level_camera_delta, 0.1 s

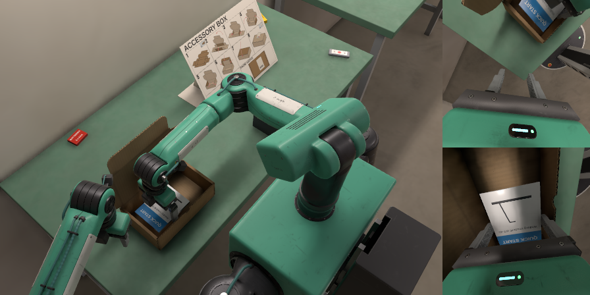R -188 1101 597, 0 100 1, 76 1 -65, 104. L -277 966 430, 0 100 1, 98 0 -19, 51. Base. Camera 2017, 0 80 60, 100 0 0

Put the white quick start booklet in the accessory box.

R500538503500500500486 L500500500 B500500500
